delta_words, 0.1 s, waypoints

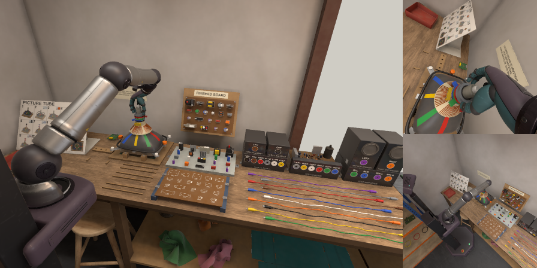R -336 452 1112, 1 100 0, -87 1 49, 54, tips 15 12 125, 24 81 126, 7 81 126, -10 40 66, -22 39 59. Base. Camera 708, 1 46 89, 100 -3 0

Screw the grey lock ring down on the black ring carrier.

R right 2 down 1 near 1 ccw 19 tipleft 1 close 6t500502500i499496500m500496500r500500499l500500500 B500499500
